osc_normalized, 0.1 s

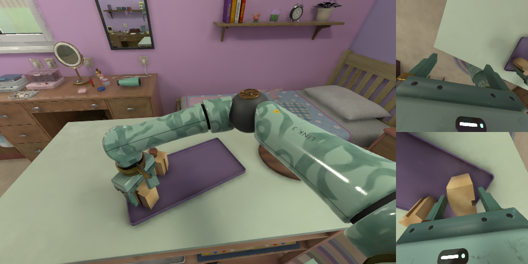R 444 45 918, 0 0 -100, -69 73 0, 74. L 490 417 1113, 0 0 -100, 0 -100 0, 110. Base. Camera 150 -29 1371, 72 -26 -65, -34 -94 0

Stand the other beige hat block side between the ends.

[0.003, 0.000, -0.008, 0.000, 0.000, 0.000, -0.34, 0.000, 0.000, 0.000, 0.000, 0.000, 0.000, -1.00, 0.000, 0.000, 0.000]
